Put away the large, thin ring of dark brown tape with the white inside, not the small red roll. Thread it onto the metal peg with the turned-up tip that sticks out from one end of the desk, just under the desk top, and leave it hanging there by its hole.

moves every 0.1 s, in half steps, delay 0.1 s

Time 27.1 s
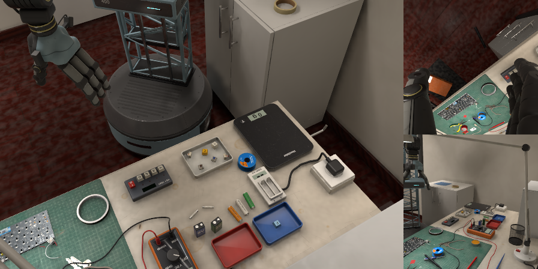C551 R406664427500600500596500471152t500408676i530590678m500590678r470590678e411546532

hold
Ri500503499r500503499
Ri500513494r500513494
Ri500520490r500520490
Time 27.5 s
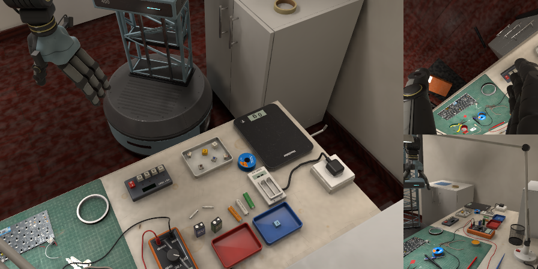C551 R406664427500600500596500471152t500408676i530594677m500590678r470594677e411546532

R500500500i500527483r500527483
Ri500521485r500521485
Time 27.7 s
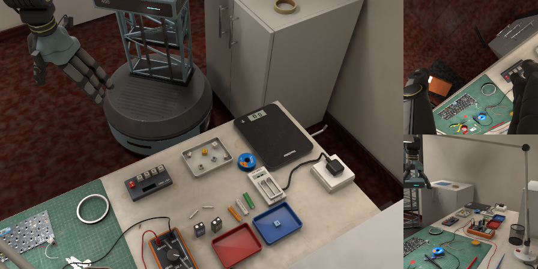C551 R406664427500600500596500471152t500407676i530610668m500590678r470610668e411546532

Ri500513489r500513489
Ri500507494r500507494
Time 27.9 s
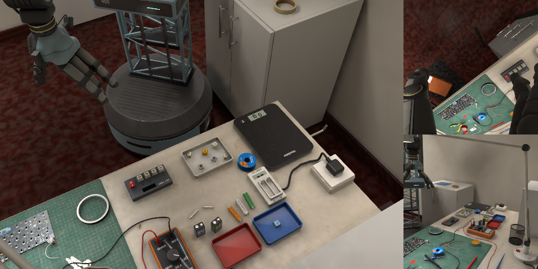C551 R406664427500600500596500471152t500407676i530621660m500590678r470621660e411546532

hold
hold
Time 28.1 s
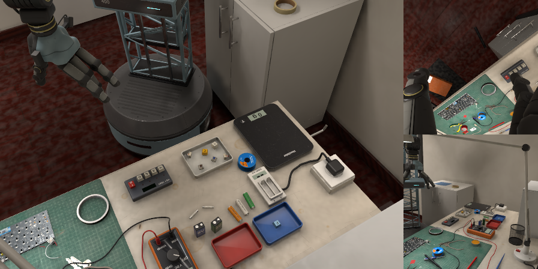C551 R406664427500600500596500471152t500407676i530625657m500590678r470625657e411546532

R500500500499504497500t500504500m500497500
R500500496499508494500t500507500m500493500
R501500491497518489500t500510500m500490500
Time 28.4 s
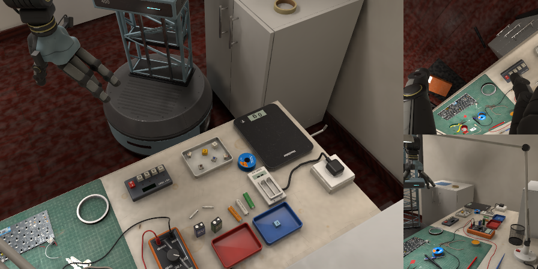C551 R406664427501600500595499470152t500410676i530625657m500588678r470625657e410546532

R502500485496530483500t500510499m500490499
R505502480492540479500t500509499m500490499
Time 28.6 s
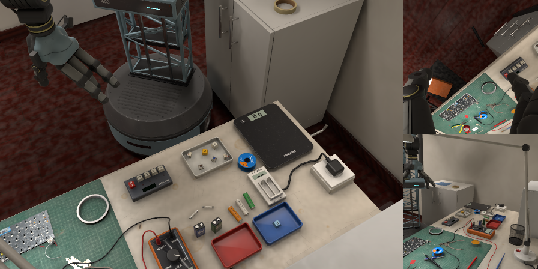C551 R406664426505600498593495463141t500416676i530625657m500581679r470625657e409547532

R508504476490548475500t500508500m500490500
R507506474487550471500t500507500m500490500
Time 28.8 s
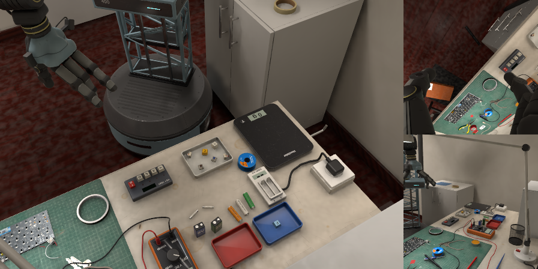C551 R407664423512599494585487449129t500422676i530625657m500574678r470625657e407547532

R507506474487552471500t500506500m500489500
R508508472486552473500t500507500m500489500
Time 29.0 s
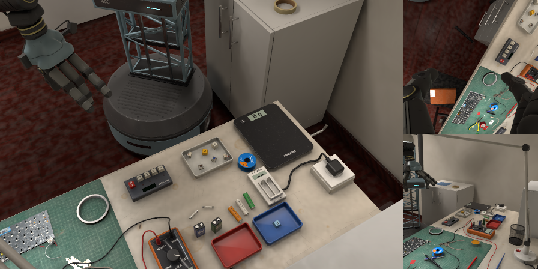C551 R408665420521597487573476436119t500426676i530625657m500568678r470625657e405547533

R511510471484554473500t500507500m500489500
R511514471483554475500t500508499m500489500
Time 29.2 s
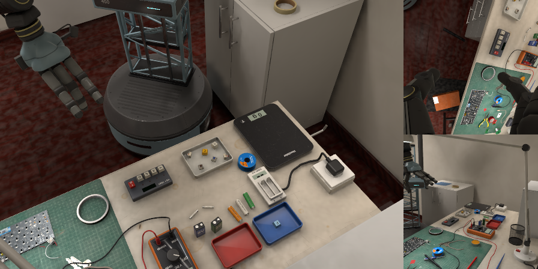C551 R409666417526594479557467424108t500429676i530625657m500561678r470625657e404546534

R511516471484554476500t500509499m500489500
R513518471485554479500t500509500m500489498
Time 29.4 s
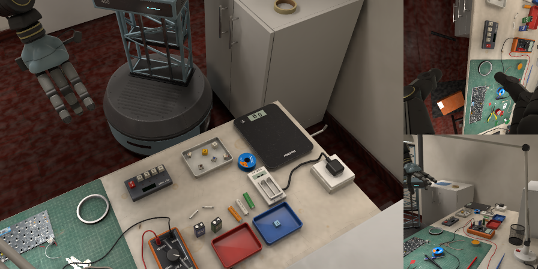C551 R410667414529590468538458417097t500434676i530625657m500554678r470625657e403546535

R513520471484554481500t500509500m500489492
R513520471484554481500t500509500m500489487
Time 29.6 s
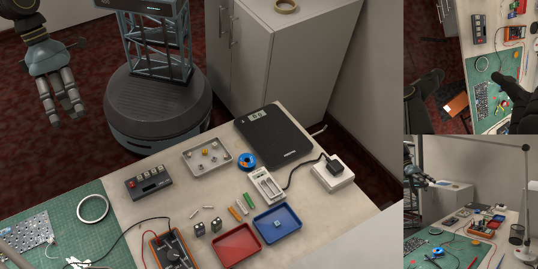C551 R412669410528586458518452414085t500439676i530625657m500547677r470625657e403545536

R515522469486554482500t500509500m500490485
R517526466487554483500t500509499m500490490
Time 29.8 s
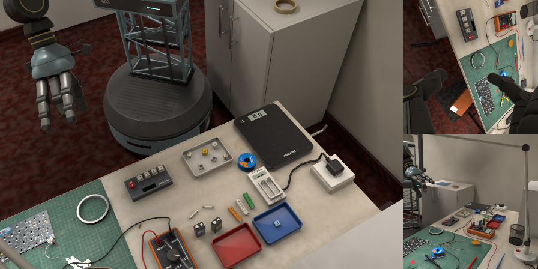C551 R413671407525582448498447415071t500444676i530625657m500539667r470625657e403546535

R519528465486554484500t500510494m500490495
R519530465488556485500t500511489m500490499
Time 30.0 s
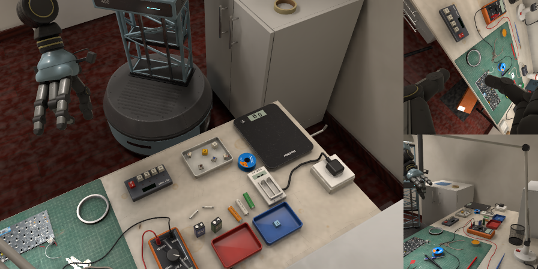C551 R415674403520578441478445420060t500449675i530625657m500533661r470625657e403547533

R518532464491556485500t500511485m500495499
R523534463491556485500t500510487m500495500
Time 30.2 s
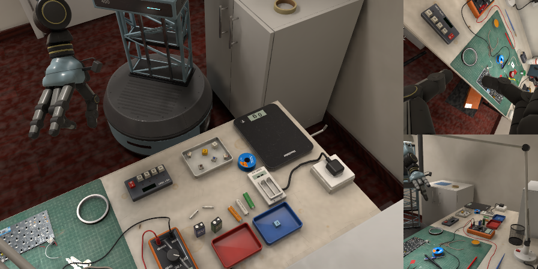C551 R416677399511575435460443428046t500458668i530625657m500527660r470625657e404549530

R522536462492556483500t500510492m500496500e499532452
R523538460494556482500t500508497e508538446
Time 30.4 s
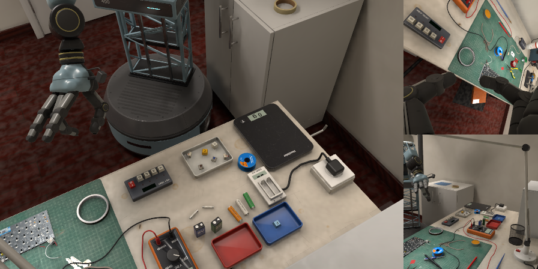C551 R418681395502573431443444439037t500464659i530625657m500525660r470625657e404552525

R524540458496556483500t500506500e522542438
R526546455497556482500t500505501e531546435
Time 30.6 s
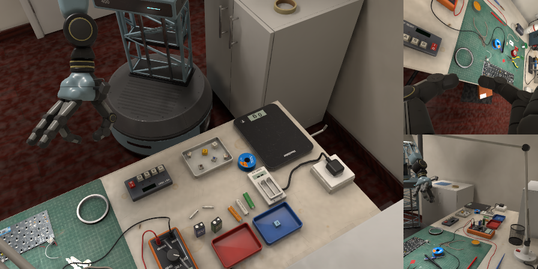C551 R420684391494572431429448453030t500469657i530625657m500522660r470625657e406556519

R524546454497554482500t500503501e531552435
R522548453498554480500t500504498i500497503m500493497r500497503
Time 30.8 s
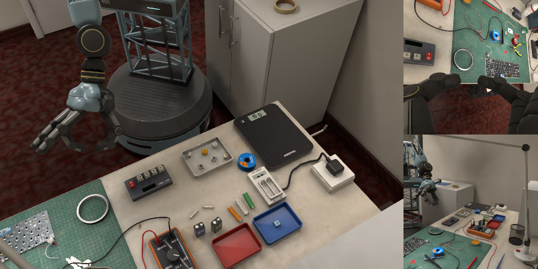C551 R422689387485572432417453469027t500472658i530625657m500522660r470625657e409561513

R525550452498554477500t500501500i500500501m500499500r500500501
R526554450500552474500t500501500m500499500
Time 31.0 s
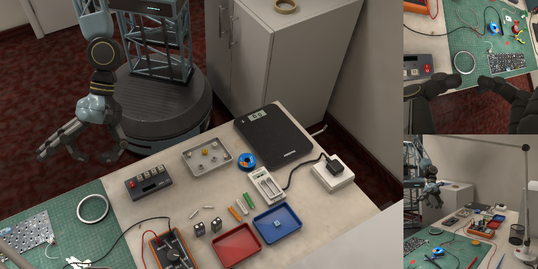C551 R424694382478573436409460486022t500473657i530624658m500519659r470624658e412567506

R523556451501550472500t500502501m500503502
R520552456500546474500
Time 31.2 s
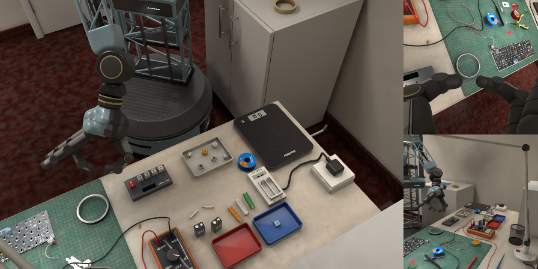C551 R426700377473576440405469503023t500473658i530624658m500520659r470624658e413575499

R519544462498538477500i500501499m500502500r500501499
R514532473498526485500m500501500
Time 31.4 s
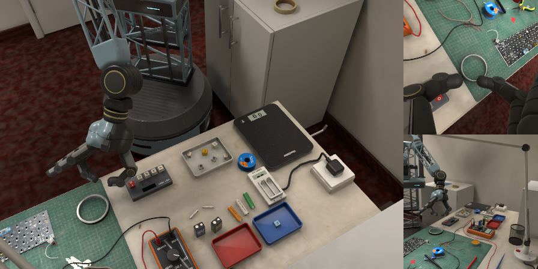C551 R428705373471578445404478519023t500475658i530624658m500521660r470624658e414581494

R507520481497514489500
R504510490499506494500i500502498r500502498
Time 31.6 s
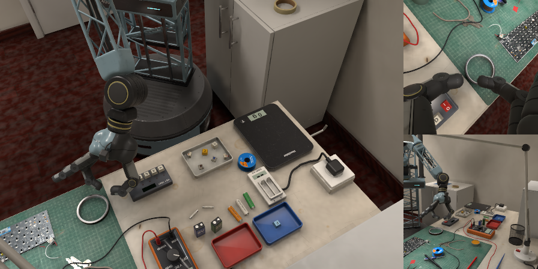C551 R429709370470580447405483527023t500475658i530623658m500522660r470623658e414584492

R501504498499502497500
R500500500
